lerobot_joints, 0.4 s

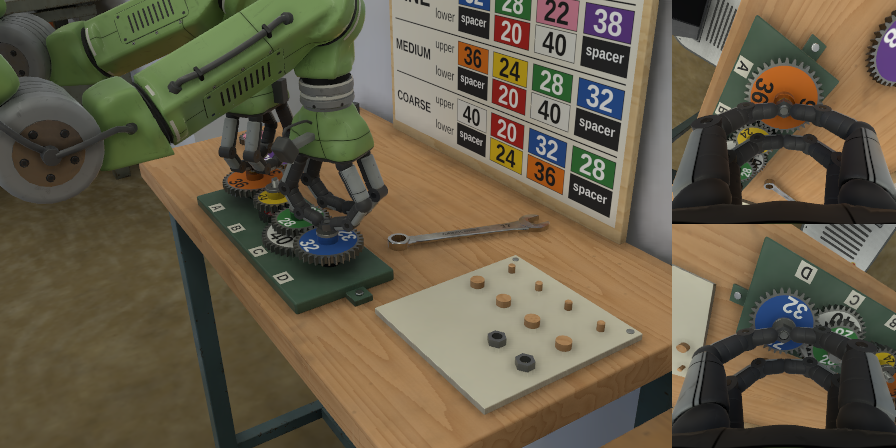R joints -3 -18 43 84 126 141 12, 433 -178 62, 0 0 -100, -45 89 0, 11, tips 18 -13 130, 18 14 131, -18 5 127, -18 -6 127. L joints -27 -8 35 82 125 141 5, 426 24 62, 0 0 -100, 84 54 0, 11, tips 18 13 130, 18 -14 131, -18 -6 128, -18 6 128. Torso joints 809. Base. Camera 92 -864 466, 39 79 -47, 88 -47 -7
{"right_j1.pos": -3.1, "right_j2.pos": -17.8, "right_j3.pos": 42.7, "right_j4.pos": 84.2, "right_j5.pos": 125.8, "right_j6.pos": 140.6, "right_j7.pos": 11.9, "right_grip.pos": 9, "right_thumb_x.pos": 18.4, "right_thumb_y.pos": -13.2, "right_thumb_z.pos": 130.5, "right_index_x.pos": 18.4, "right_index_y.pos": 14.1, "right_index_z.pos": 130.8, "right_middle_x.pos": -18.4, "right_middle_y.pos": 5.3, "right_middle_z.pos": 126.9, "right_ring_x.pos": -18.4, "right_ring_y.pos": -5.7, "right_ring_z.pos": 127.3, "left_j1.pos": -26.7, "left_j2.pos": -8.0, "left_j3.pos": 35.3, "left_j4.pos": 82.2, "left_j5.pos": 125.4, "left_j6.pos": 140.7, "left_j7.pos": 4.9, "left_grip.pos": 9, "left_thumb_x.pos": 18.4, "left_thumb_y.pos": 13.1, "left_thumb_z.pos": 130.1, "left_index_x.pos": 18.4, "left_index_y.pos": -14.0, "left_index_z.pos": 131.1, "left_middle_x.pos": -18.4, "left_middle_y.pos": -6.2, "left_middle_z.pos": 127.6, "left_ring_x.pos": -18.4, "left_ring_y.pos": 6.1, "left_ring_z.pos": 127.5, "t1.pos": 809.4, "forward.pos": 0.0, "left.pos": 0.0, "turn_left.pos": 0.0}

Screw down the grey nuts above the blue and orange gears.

{"right_j1.pos": -0.4, "right_j2.pos": -13.4, "right_j3.pos": 33.9, "right_j4.pos": 90.7, "right_j5.pos": 123.0, "right_j6.pos": 144.3, "right_j7.pos": 59.4, "right_grip.pos": 0, "right_thumb_x.pos": 18.5, "right_thumb_y.pos": -6.7, "right_thumb_z.pos": 126.9, "right_index_x.pos": 18.4, "right_index_y.pos": 1.1, "right_index_z.pos": 123.8, "right_middle_x.pos": -18.4, "right_middle_y.pos": 1.3, "right_middle_z.pos": 125.0, "right_ring_x.pos": -18.4, "right_ring_y.pos": -1.3, "right_ring_z.pos": 124.9, "left_j1.pos": -28.1, "left_j2.pos": -15.1, "left_j3.pos": 44.3, "left_j4.pos": 78.6, "left_j5.pos": 127.6, "left_j6.pos": 137.7, "left_j7.pos": -45.9, "left_grip.pos": 0, "left_thumb_x.pos": 18.3, "left_thumb_y.pos": 5.7, "left_thumb_z.pos": 125.7, "left_index_x.pos": 18.4, "left_index_y.pos": -0.3, "left_index_z.pos": 123.6, "left_middle_x.pos": -18.4, "left_middle_y.pos": -0.7, "left_middle_z.pos": 125.1, "left_ring_x.pos": -18.4, "left_ring_y.pos": 0.6, "left_ring_z.pos": 125.1, "t1.pos": 809.3, "forward.pos": 0.1, "left.pos": 0.1, "turn_left.pos": 0.0}
